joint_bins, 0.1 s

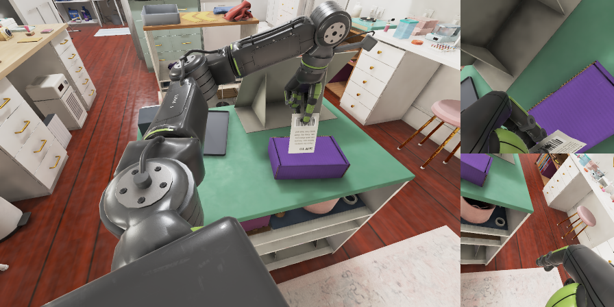R joints 103 58 -85 114 91 -66 18, 464 -173 935, 0 0 -100, 77 64 0, 96, tips 15 -12 123, 24 104 125, 6 106 126, -10 40 66, -21 39 60. L joints 92 65 -71 93 82 -112 90, 453 379 921, -22 -42 -88, -38 -80 47, 0, tips 13 -35 124, 23 -46 124, 4 -45 123, -10 -43 56, -22 -42 51. Torso joints 264. Base. Head 62 45. Camera 60 73 1240, 33 62 -71, 88 -47 0

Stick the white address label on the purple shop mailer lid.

129 128 129 128 129 127 128 255 128 128 128 128 128 128 128 128 128 128 128 128 128 128 128 133 126 122 126 130 129 129 0 128 128 128 128 128 128 128 128 128 128 128 128 128 128 128 126 128 128 128 128 128
